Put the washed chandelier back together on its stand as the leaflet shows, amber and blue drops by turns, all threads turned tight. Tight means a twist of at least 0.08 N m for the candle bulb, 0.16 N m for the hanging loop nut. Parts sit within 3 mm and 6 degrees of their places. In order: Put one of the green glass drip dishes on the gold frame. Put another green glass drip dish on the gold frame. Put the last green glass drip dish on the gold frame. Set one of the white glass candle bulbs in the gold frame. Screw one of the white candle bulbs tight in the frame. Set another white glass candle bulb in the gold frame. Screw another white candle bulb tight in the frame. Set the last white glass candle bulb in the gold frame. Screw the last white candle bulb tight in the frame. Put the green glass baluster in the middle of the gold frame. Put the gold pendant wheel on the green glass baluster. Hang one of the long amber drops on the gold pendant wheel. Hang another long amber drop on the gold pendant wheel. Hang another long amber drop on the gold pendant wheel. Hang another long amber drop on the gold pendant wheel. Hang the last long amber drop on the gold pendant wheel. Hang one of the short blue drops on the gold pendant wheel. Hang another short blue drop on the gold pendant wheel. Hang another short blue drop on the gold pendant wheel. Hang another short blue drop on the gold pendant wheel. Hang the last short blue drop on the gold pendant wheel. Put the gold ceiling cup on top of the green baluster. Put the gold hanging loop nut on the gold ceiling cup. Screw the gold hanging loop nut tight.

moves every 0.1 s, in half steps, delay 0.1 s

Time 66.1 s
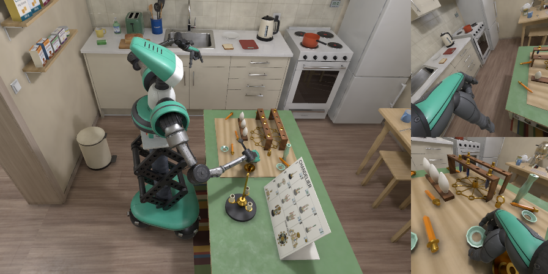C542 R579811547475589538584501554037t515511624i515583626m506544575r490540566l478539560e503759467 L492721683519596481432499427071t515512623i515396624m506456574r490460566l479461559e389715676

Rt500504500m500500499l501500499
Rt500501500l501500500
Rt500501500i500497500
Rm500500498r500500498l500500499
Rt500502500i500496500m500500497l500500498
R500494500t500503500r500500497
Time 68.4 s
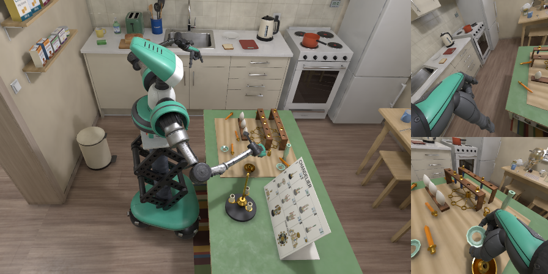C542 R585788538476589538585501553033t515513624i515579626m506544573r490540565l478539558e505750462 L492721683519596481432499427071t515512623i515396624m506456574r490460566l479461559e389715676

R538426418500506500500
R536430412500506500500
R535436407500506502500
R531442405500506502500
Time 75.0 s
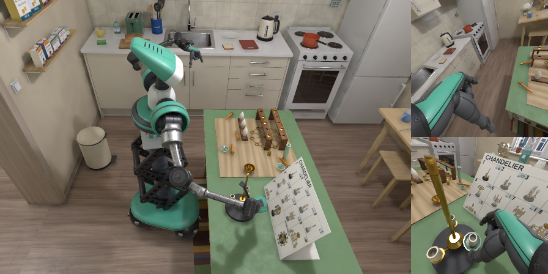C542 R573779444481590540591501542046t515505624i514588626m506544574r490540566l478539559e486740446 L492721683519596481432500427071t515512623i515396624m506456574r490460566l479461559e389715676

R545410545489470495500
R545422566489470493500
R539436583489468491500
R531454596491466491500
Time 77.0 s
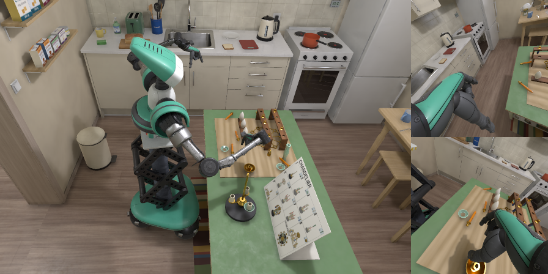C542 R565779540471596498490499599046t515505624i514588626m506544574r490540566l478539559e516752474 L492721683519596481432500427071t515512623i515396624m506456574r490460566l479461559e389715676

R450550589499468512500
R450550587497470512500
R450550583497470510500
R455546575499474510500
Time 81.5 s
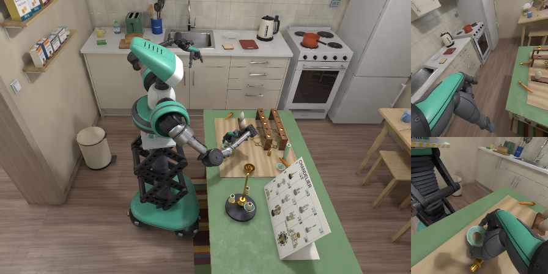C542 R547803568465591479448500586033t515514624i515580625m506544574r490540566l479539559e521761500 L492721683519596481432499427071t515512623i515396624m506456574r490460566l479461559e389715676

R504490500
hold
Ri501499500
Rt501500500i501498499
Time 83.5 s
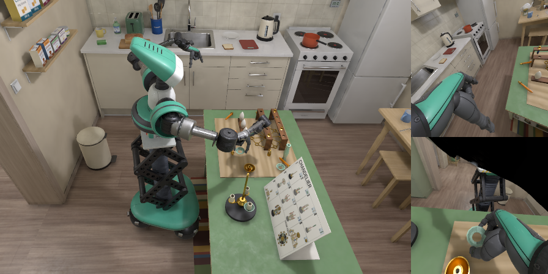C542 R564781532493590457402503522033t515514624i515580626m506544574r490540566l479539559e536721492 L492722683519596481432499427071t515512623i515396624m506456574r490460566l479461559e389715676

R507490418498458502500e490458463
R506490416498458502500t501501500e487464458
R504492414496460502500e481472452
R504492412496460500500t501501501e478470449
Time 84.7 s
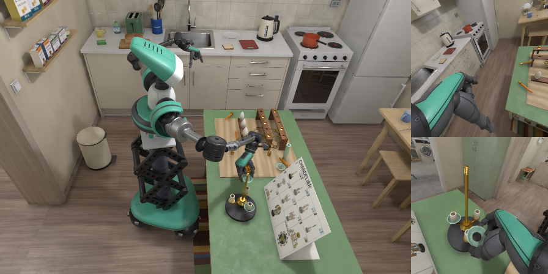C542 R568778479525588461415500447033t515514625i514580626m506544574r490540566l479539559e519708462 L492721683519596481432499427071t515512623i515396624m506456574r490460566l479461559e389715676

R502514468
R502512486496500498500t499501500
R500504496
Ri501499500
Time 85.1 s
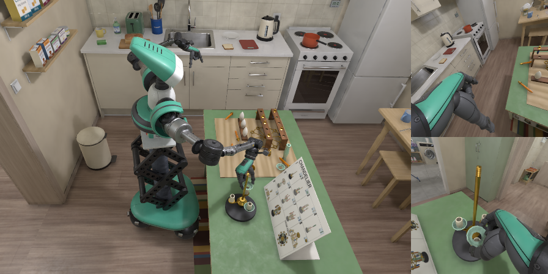C542 R568780471527587459416500446033t515514625i514580626m506544574r490540566l479539559e516710459 L492721683519596481432499427071t515512623i515396624m506456574r490460566l479461559e389715676

hold
Rt500501499i501499499
hold
hold
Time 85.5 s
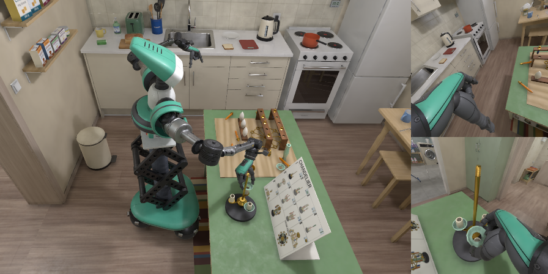C542 R568780471527587458416500446032t515514624i515580625m506544574r490540566l479539559e516710459 L492721683519596481432499427071t515512623i515396624m506456574r490460566l479461559e389715676

Ri500499500
Rt501501500
R500502502500500498500
R501506506502500496500
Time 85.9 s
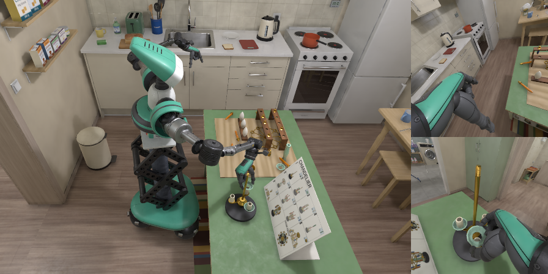C542 R568780471527587458416501446032t515514624i515580625m506544574r490540566l479539559e516710459 L492721683519596481432499427071t515512623i515396624m506456574r490460566l479461559e389715676

R501508508503500494500
R501506506
Rt500501501
R500502502
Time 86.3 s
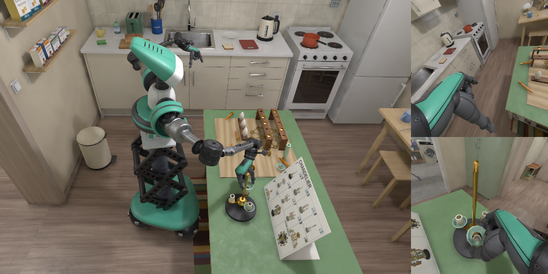C542 R568781472530586459416503446033t515514624i515580625m506544574r490540566l479539559e516710459 L492721683519596481432499427071t515512623i515396624m506456574r490460566l479461559e389715676

R500508502
R500516500i499499500
R500522500
R500522500
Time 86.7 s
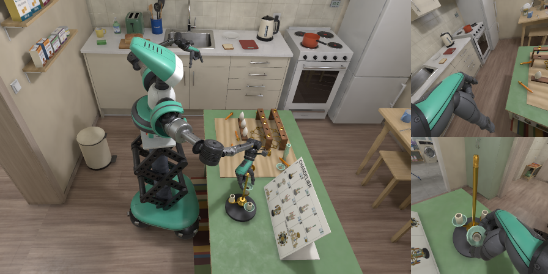C542 R568784472530586459416503446032t515514625i515580625m506544574r490540566l479539559e516711459 L492721683519596481432499427071t515512623i515396624m506456574r490460566l479461559e389715676

R500512500i500499501
hold
R498500500
Ri501498500
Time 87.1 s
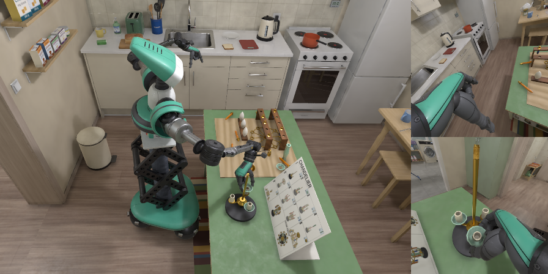C542 R568786472530586459416503446033t515514625i514580626m506544574r490540566l479539559e517712460 L492721683519596481432499427071t515512623i515396624m506456574r490460566l479461559e389715676

R500500500
Rt500501499
hold
Ri500499499
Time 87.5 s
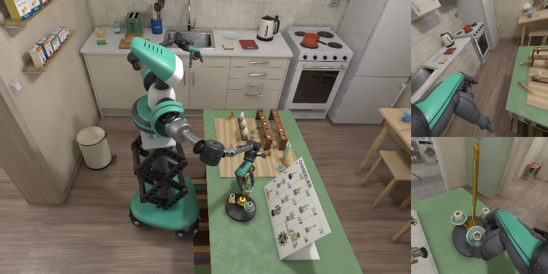C542 R568786472530587459416503446032t515514624i515579626m506544574r490540566l479539559e517712460 L492721683519596481432499427071t515512623i515396624m506456574r490460566l479461559e389715676

hold
hold
hold
R500510500
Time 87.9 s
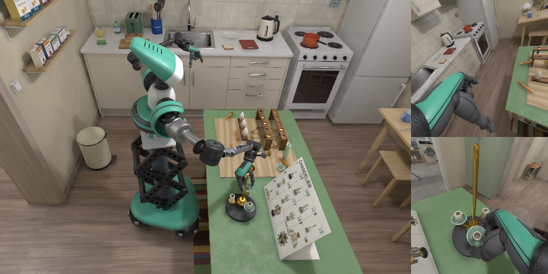C542 R568786472530586459416503446032t515514624i515579625m506544574r490540566l479539559e517712460 L492721683519596481432499427071t515512623i515396624m506456574r490460566l479461559e389715676

R500522500
R498530500498500502500
R500530500
R500526500
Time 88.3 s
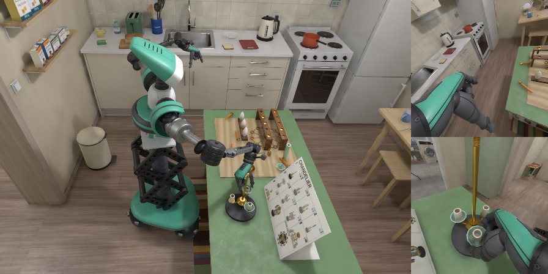C542 R568792472529586459416502446032t515514624i515579625m506544574r490540566l479539559e519713462 L492721683519596481432499427071t515512623i515396624m506456574r490460566l479461559e389715676

R500518500
R498510500t499502501
Ri500500501
hold
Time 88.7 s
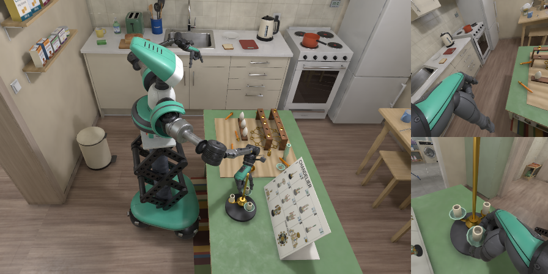C542 R568794472529586459416502446032t515514625i515579625m506544574r490540566l479539559e519714462 L492721683519596481432499427071t515512623i515396624m506456574r490460566l479461559e389715676

hold
Rt500501500i500499500
Rt500498500i500501500 L500498500t500497501i500503501
Rt501493499i500506499 L502492502500498500500t500492501i500508501
R500496500t501492499i500507499 L506488505498496498500t500489501i500512501
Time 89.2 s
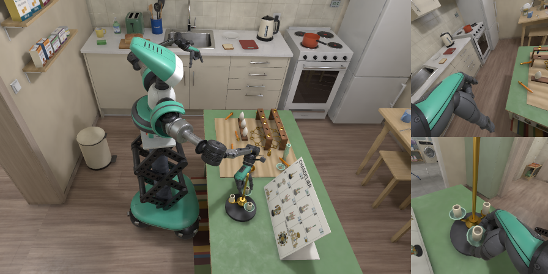C542 R568794472529586459416502446035t514513625i515582626m506544574r490540566l479539559e519714462 L492721683520596481432499427066t515509624i515400626m506456574r490460566l479461559e390715676

R498484504t501495500i500505500 L515490510498492498500t500488501i500510500
R495472507t500498500i500501500 L522496515498490498500t500490500
R492460513 L522502515498492498500t500495500i500499499
R486456519 L517504510498494496500t499500500i500499500
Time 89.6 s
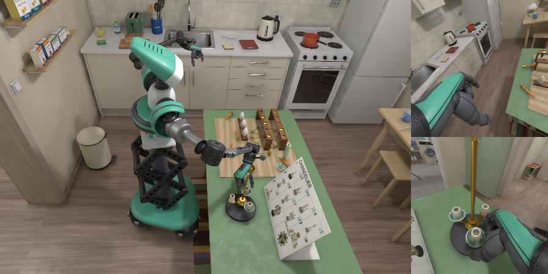C542 R567789474529586459416502446042t515508624i515586625m506544574r490540566l479539559e518713461 L496720685522596481436499423048t515496625i515410626m506456574r490460566l479461559e393714679

R477462528500502500500 L507504505t500495500i500506500m500500499r500500499
R470472535500506500500 Lt500498500i500502500m501500500r499500500
R474482531500514502500e509492509 L500500500t500496500i500503500m500500499r499500500
R481486524502524502500e511492511 Lt500501500i500499500m500500501r500500501
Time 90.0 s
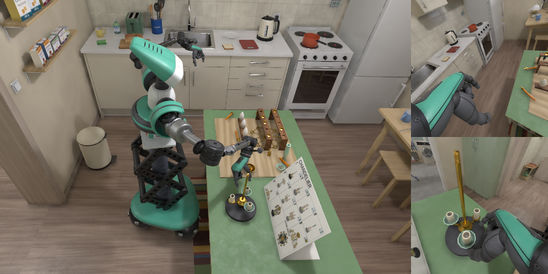C542 R562783480527586458414502450042t515508624i515586625m506544574r490540566l479539559e517711460 L496720686524595481437500422045t515494625i515412626m507456574r490460566l479461559e393714679

R488488519502532502500e513496514
R488486521504538502500e513498514
R486488521504540502500
R484486520504540500500
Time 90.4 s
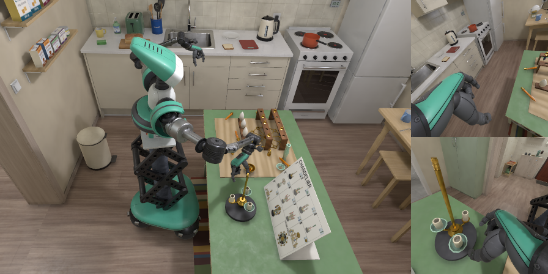C542 R559781484515588454404502472042t515508624i515586625m506544574r490540566l479539559e520711463 L497721686523595481437500422045t515495625i515412626m506456575r490460566l479461559e393714679

R484486518504540500500
R486486519504542500500
R488486517504542500500
R488484517504540500500
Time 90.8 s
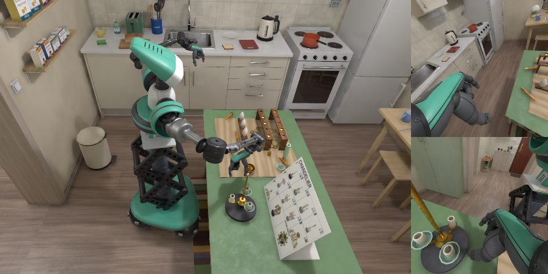C542 R556778487503589454400502498042t515508624i515586625m506544575r490540566l479539559e520711463 L497721686524595481437500422046t515495625i515412626m506456575r490460566l479461559e393714679

R486484515504540500500
R486484515504540498500
R488484515502540498500
R488484515502540498500e489496489
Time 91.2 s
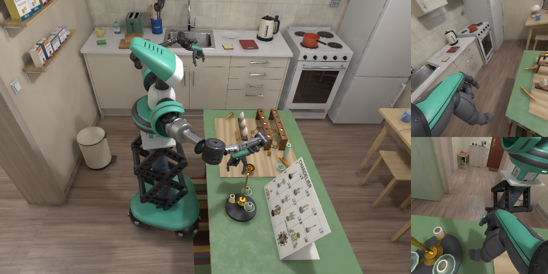C542 R552774491489590458404502529042t515508624i515586625m506544574r490540566l479539559e518711461 L497721686524595481437500422046t515495625i515412626m506456575r490460566l479461559e393714679

R488482515504540498500e484494484
R488482513504540498500e484496484
R491482511504540498500
R491480511502540498500
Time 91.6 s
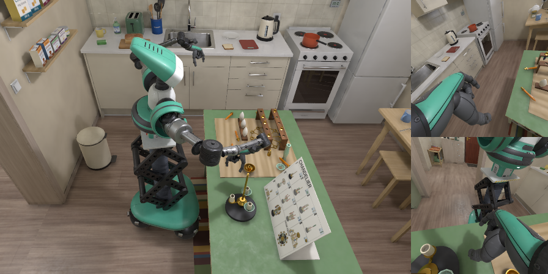C542 R550771494479591465416502555042t515508624i515586625m506544574r490540566l479539559e515710458 L497720686524595481437500422046t515495625i515412626m506456575r490460566l479461559e393714679

R489482511502540498500
R489480511502540498500
R491480509502542498500
R491480509502542496500
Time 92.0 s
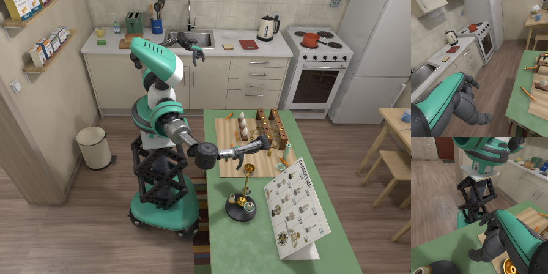C542 R547767497471592473435502576042t515508624i515586625m506544574r490540566l479539559e509711453 L497721686523595481437500422046t515495625i515412626m506456575r490460566l479461559e393714679

R491480509502540496500
R491478509502540496500
R493478507502540498500
R493478505502540498500
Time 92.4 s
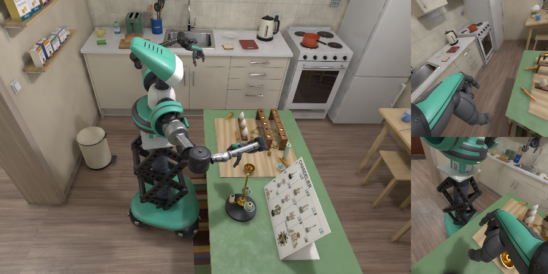C542 R546763499468593482456502590042t515508624i515586625m506544574r490540566l479539559e503712449 L497721686524595481437500422046t515495625i515412626m506456575r490460566l479461559e393714679

R493476505502540498500
R493476505500540496500
R494476503500540496500
R494476503500540496500
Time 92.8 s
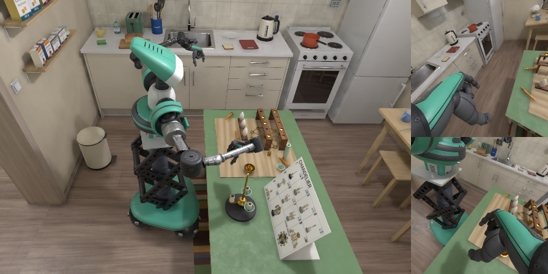C542 R545758500466594492483502599042t515508624i515586625m506544575r490540566l479539559e495714445 L497721686523595481437500422046t515495625i515412626m506456575r490460566l479461559e393714679

R494476503500542498500
R496476504500540498500
R496474502500540498500e453522491
R498474500500540496500
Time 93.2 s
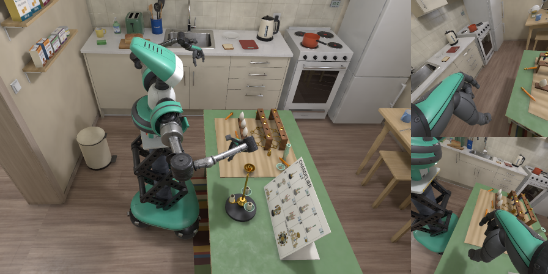C542 R543753501466594502512502599042t515508624i515586625m506544574r490540566l479539559e486716441 L497721686524595481437500422046t515495625i515412626m506456575r490460566l479461559e393714679

R498474500500540496500
R498474498500540498500
R498474498500540498500
R500474496498540498500
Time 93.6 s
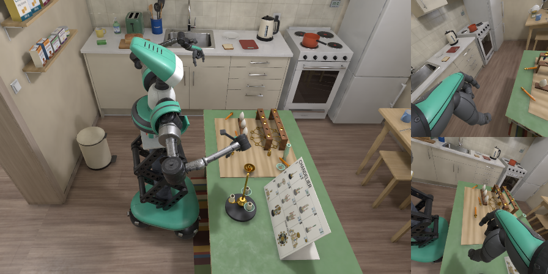C542 R543748501471595513543501591042t515508624i515586625m506544574r490540566l479539559e475721440 L497721686524595481437500422046t515495625i515412626m506456575r490460566l479461559e393714679

R500474496498540498500
R500476496498538498500
R500484498500526498500
R500494500500510500500
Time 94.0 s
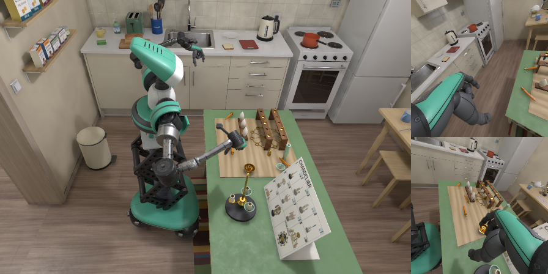C542 R543743500476595518563501578042t515508624i515586625m506544574r490540566l479539559e469723439 L497721686524595481437500422046t515495625i515412626m506456575r490460566l479461559e393714679

hold
hold
hold
R500488498500516498500
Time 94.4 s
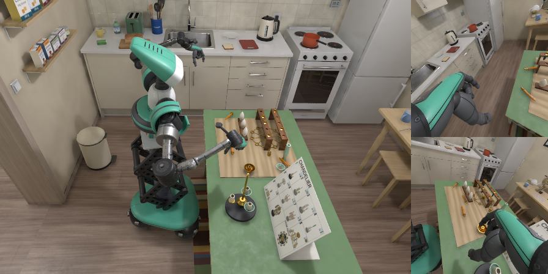C542 R543743501476595519564501577042t515508624i515586625m506544574r490540566l479539559e468723439 L497721686523595481437500422046t515495625i515412626m506456575r490460566l479461559e393714679

R500478496498532498500e482514502
R501474494498540498500
R503474492498540498500
R505474491498540498500
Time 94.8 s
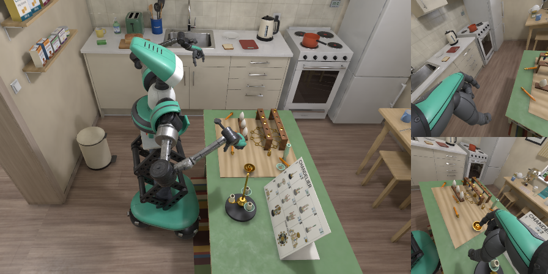C542 R544738500482596523581501559042t515508624i515586625m506544575r490540566l479539559e464725439 L497720686524595481437500422046t515495625i515412626m506456575r490460566l479461559e393714679

R505474493498540500500
R505474493498540500500
R505474491498540500500
R507474489498540498500e500500502
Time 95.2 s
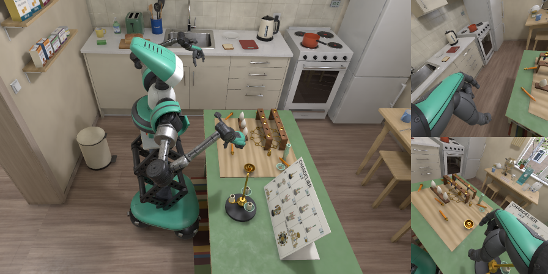C542 R545733498490596526594501534042t515508624i515586625m506544574r490540566l479539559e461725439 L497721686524595481437500422046t515495625i515412626m506456575r490460566l479461559e393714679

R507474489498540498500
R507472489498540500500
R507474489498540500500
R508474487498540500500
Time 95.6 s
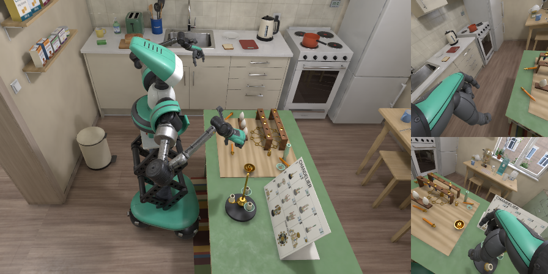C542 R547728496497596527600501510042t515508624i515586625m506544574r490540566l479539559e462724439 L497721686524595481437500422046t515495625i515412626m506456575r490460566l479461559e393713679

R508476487498538500500
R508478487498534500500
R505480489498526500500
R503484488498518500500
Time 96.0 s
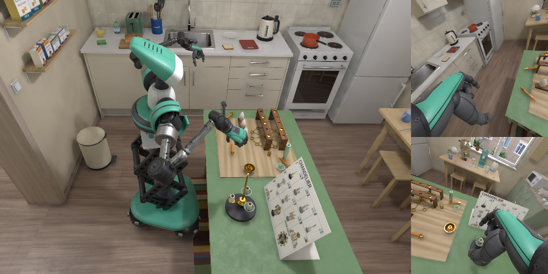C542 R549723493504597526598501482042t515508624i515586625m506544574r490540566l479539559e465721439 L497721686524595481437500422046t515495625i515412626m506456575r490460566l479461559e393713679

R501486488498510500500
R501490492
hold
hold
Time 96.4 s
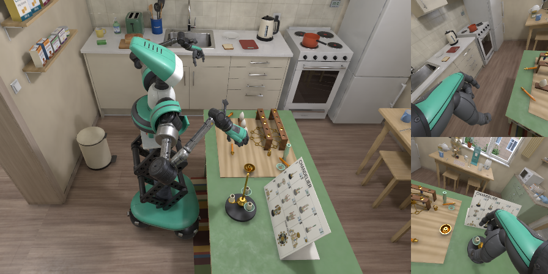C542 R549721491505597525598500478042t515508624i515586625m506544574r490540566l479539559e466720439 L497720686524595481437500422046t515495625i515412626m506456575r490460566l479461559e393713679

hold
B500499497
B500494489
B499488478
B499481466
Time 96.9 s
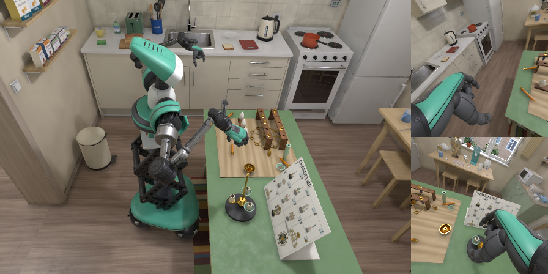C542 R548721489506597524597500476042t515508624i515586625m506544574r490540566l479539559e463720436 L499721684523595480436500423046t515495625i515412626m506456575r490460566l479461559e397713678

B499475455
R500502494 B498469444
B497464435
B496461427
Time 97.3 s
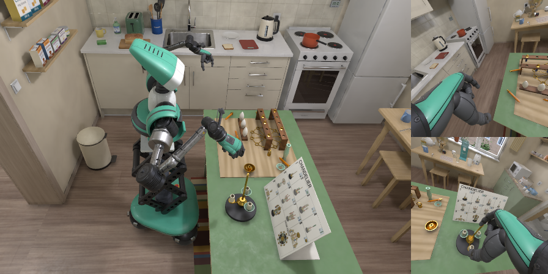C542 R539721464509597524593500463042t515508624i515586625m506544575r490540566l479539559e446720423 L518721664520595477426500433046t515495625i515412626m506456575r490460566l479461559e417713672

B496458422
B496455418
B496454417
B496454416
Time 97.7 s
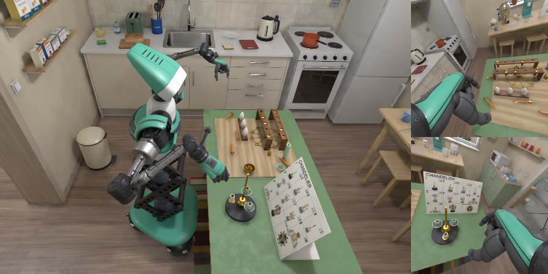C542 R518721428514597521583500444042t515508624i515586625m506544574r490540566l479539559e417720408 L541721628515595473413500451046t515495625i515412626m506456575r490460566l479461559e445713657

B496456418
B496457422
B496461428
B497464436
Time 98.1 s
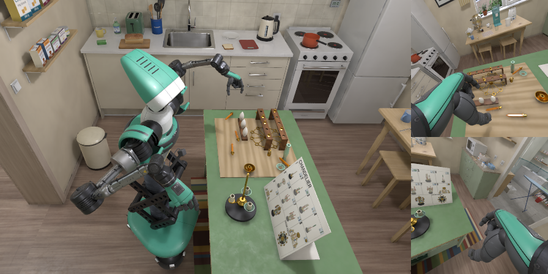C542 R488722396518597518568500427042t515508624i515586625m506544574r490540566l479539559e386721400 L556721586508595471404500471046t515495625i515412626m506456575r490460566l479461559e468713637

B498470445
B499475455
B499482465
B499488478
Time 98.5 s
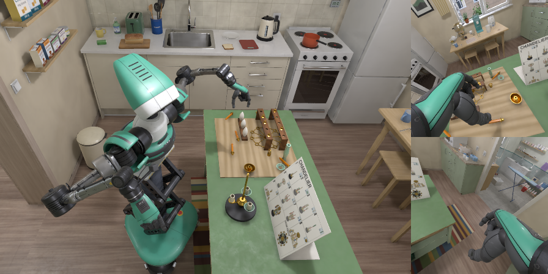C542 R465722379521597515556500417042t515508624i515586625m506544574r490540566l479539559e367721398 L560720557504595470401500486046t515495625i515412626m506456575r490460566l479461559e480713622

hold
hold
hold
hold
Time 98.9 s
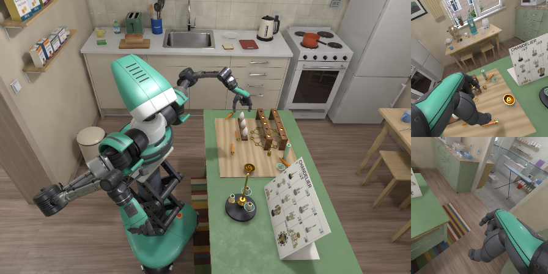C542 R461721377521597514554500416042t515508624i515586625m506544574r490540566l479539559e364721399 L560720553503595470401500488046t515495625i515412626m506456575r490460566l479461559e481713620

hold
hold
hold
hold
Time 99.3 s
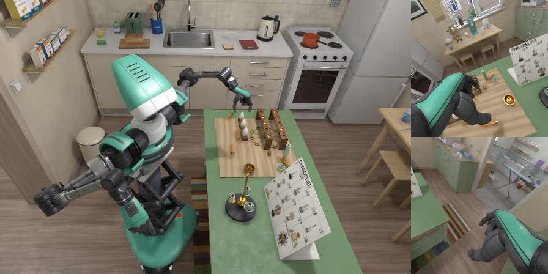C542 R461721377521597514554500416042t515508624i515586625m506544575r490540566l479539559e365720398 L560720552503595470401500488046t515495625i515412626m506456575r490460566l479461559e481713620

hold
L510506497497496500500
L522514493497490500500
L537526489494484499500
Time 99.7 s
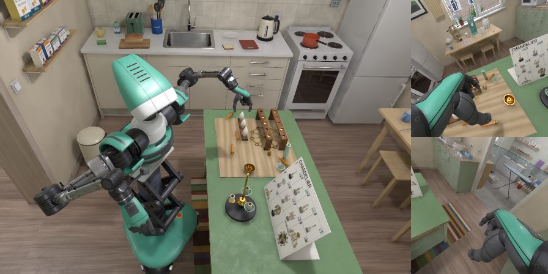C542 R461721377521597514554500416042t515508624i515586625m506544574r490540566l479539559e365720398 L561721552504595469401500487046t515495625i515412626m506456575r490460566l479461559e482713620

L549536485490478497500
L559550482488472497500
L565560479486466495500
L567566478488462494500
